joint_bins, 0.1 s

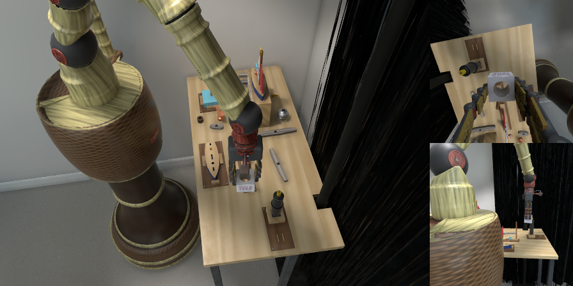R joints 12 26 30 92 1 32 -119, 579 -118 231, 0 1 -100, -96 -28 0, 55. Torso joints 416. Camera 710 -625 1098, -24 56 -80, 95 30 -7

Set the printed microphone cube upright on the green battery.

127 135 124 117 128 135 125 88 128
